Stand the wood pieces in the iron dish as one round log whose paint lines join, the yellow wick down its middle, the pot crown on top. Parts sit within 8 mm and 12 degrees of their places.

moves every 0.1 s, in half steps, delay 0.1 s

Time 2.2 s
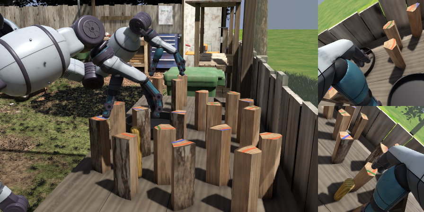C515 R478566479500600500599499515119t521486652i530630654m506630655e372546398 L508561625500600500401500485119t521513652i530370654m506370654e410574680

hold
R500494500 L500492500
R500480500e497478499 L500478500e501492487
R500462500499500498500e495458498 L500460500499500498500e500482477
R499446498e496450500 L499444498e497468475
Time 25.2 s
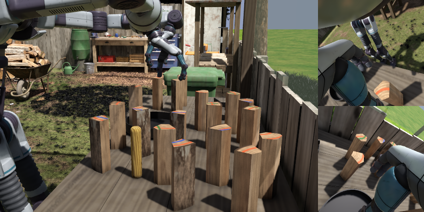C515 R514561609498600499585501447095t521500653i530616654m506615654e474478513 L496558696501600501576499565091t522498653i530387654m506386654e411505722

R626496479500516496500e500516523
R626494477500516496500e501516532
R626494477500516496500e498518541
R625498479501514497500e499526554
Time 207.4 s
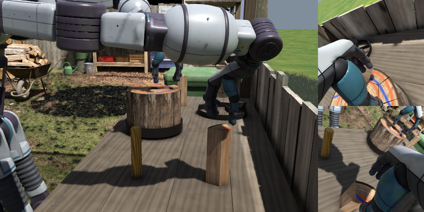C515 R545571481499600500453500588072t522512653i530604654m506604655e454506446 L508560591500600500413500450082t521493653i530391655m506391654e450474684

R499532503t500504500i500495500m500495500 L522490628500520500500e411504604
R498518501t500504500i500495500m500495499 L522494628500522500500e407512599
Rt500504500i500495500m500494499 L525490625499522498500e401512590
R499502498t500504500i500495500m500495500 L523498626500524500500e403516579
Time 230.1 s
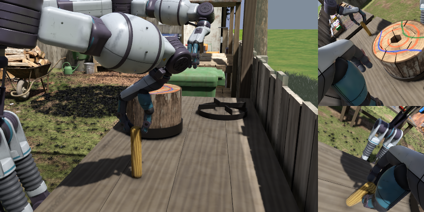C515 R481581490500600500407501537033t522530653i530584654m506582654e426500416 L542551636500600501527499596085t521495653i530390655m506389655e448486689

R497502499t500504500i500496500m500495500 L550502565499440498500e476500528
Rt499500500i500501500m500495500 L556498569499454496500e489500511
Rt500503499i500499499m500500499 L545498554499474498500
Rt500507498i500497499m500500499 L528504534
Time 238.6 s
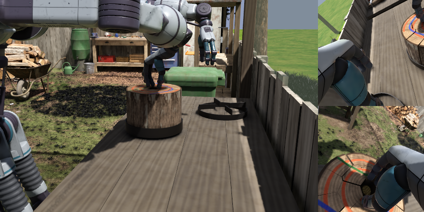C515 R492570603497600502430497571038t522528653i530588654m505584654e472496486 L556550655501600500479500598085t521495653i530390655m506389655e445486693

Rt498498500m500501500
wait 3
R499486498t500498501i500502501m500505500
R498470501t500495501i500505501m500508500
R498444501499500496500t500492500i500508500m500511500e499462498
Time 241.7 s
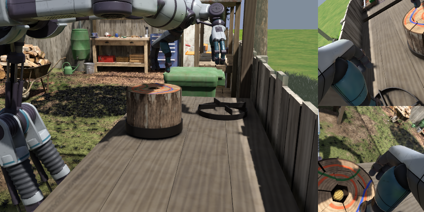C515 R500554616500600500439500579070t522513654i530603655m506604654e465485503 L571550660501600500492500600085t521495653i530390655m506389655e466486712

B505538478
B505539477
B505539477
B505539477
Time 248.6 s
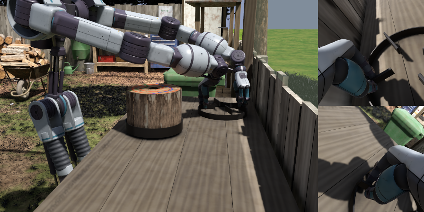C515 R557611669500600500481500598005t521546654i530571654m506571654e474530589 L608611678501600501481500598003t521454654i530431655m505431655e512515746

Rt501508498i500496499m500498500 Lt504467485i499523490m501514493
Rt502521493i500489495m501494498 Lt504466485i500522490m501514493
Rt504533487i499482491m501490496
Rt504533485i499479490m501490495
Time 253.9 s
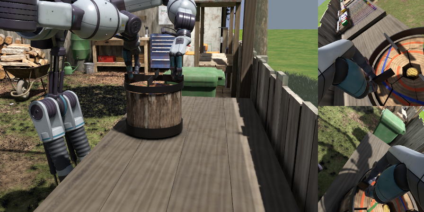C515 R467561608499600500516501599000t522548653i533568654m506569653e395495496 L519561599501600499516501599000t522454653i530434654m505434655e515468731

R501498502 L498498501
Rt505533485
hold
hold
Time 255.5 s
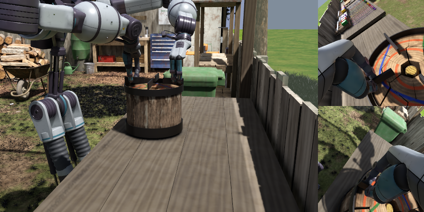C515 R467564609499600499516501599000t522548653i533568654m506569653e396497496 L519564599500600499516501599000t522454653i530434654m505434655e516471731

R498512501 L498512501
R498518501 L497516499m502513493
R498518501497500499500 L498516501497500499500
R501514502 L498512501
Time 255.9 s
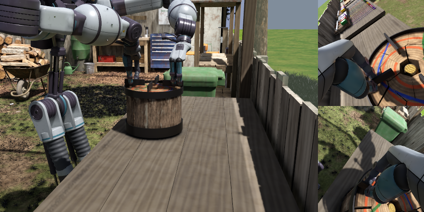C515 R467567609499600499516501599000t522548653i533568654m506569653e396498496 L519567599500600499516501599000t522454653i530434654m505434655e516471730

R499508503 L497508503
L498502501
hold
hold
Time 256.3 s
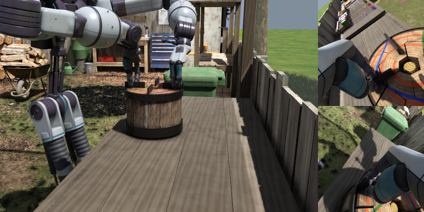C515 R467569609499600498516502599000t522548653i533568654m506569653e397499496 L519569599500600497516503599000t522454653i530434654m505434655e516473730

R500500500
R500502500t505526490i497482492m501493497 L498502501t502473489i499516493m502510495
Rt501509497i498494498m500498499 Lt500491497i499505498m501504498
R500502500t500499500i500501500m500501500 Lt500501500i499500500m499500500
Li500499500m499499500
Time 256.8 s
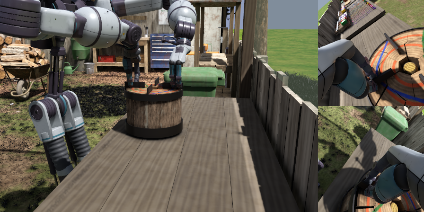C515 R467569609499600498516502599001t522547653i533568654m506569653e397499496 L519569599500600497516503599000t522455653i531434654m506434655e516473730

Ri500501500m500501500 L501504502
Rt500500499i500501500m500501500 Lt501500500i500499500m500499500
Rt500498500i500503500m500503500 Lt500502500i500497500m500497500
Rt500492500i500507500m500508500 L500498500t500506499i500493499m500491499
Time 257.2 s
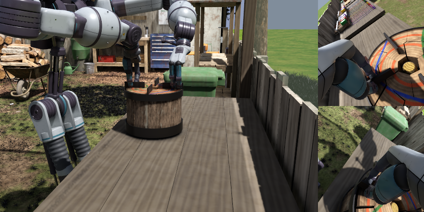C515 R467570609499600498516502599004t522546653i533570654m506571653e397499496 L518570599500600498516502599004t522457654i531432655m505432656e516473730

Rt500488500i499511500m500511501 Lt500510499i500490499m501488498
Rt499488500i498512500m500512501 Lt500510500i499489500m501488499
Rt499489500i498512501m500511501 Lt500509500i499489501m501490500
Rt500490500i498511500m500511500 Lt500509501i500489501m500491501
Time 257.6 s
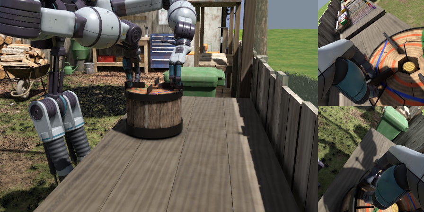C515 R467570609499600498516502599026t522535653i532581654m506582654e397499496 L518570599500600498516502599024t522466653i530422654m505420654e516473730

Rt500493500i499507500m500507500 Lt500509500i500490500m500491500
Rm500502500 Lt500505500
hold
hold
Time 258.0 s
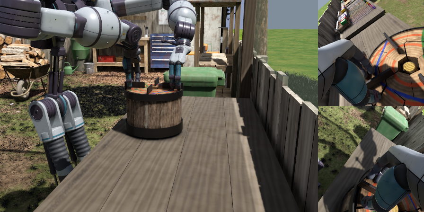C515 R467570609499600498516502599046t521525653i530591654m506592654e397499496 L518570599500600498516502599046t522475653i530410654m506409654e516473730

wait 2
R500498500 L500498500
R500494500 L500494500502500499500
R500488500502500499500 L500488500
R500478500 L500476500
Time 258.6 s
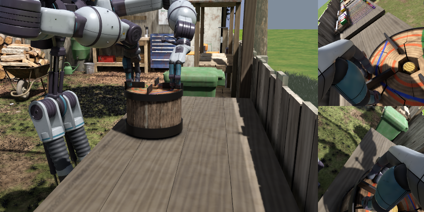C515 R467569609499600498516502599046t521525653i530592654m506591654e397499496 L518569600501600498516502599047t521476653i530409654m506408654e516473730

R500464500 L500464500e495478504
R497446499 L503446501
R492432496e488466496 L507432502
R479426491e474464493 L521426509
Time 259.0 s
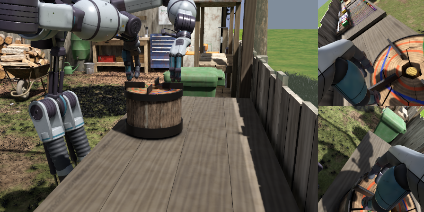C515 R466560609500600499516501599046t521525653i530592654m506591654e396496496 L519560600501600498516502599047t521476653i530409654m506408654e515468731

R464426484e455468489 L534426517502500499500
R449434476e437476485 L550432524
R440442471502500499500e422482484 L559440527
R439454469 L562452528
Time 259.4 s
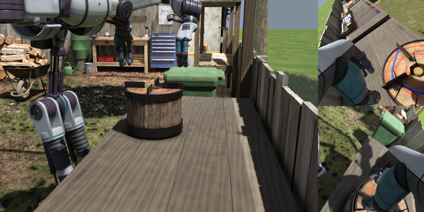C515 R459546605500600498516502599046t521525653i530592654m506591654e386490494 L526546603501600499516501599047t521476653i530409654m506408654e513464736

R445466472 L556466524
R461478480 L543478518
R476488488 L526486512502500499500
R490494495 L513496506
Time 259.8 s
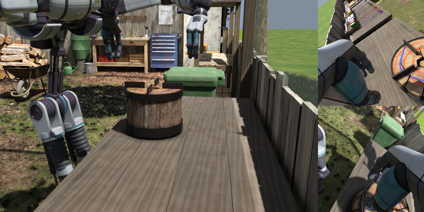C515 R447538600501600499516501599046t521525653i530592654m506591654e370488491 L538537609501600499516501599047t521476653i530409654m506408654e512466741

R497498499501500502500 L504498500
hold
hold
hold
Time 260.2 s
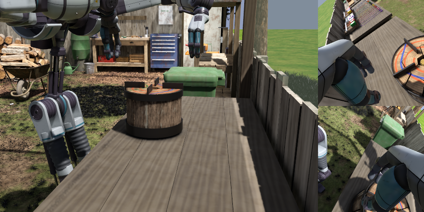C515 R446537599500600500516500599046t521525653i530592654m506591654e369488491 L539537609501600500516500599047t521476653i530409654m506408654e512466741

hold
hold
hold
hold
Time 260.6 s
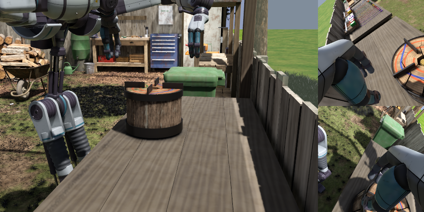C515 R446537599500600500516500599046t521525653i530592654m506591654e369488491 L539537609501600500516500599047t521476653i530409654m506408654e512466741

hold
hold
hold
hold
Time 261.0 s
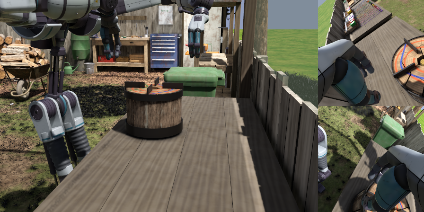C515 R446537599500600500516500599046t521525653i530592654m506591654e369488491 L539537609501600500516500599047t521476653i530409654m506408654e512466741

done
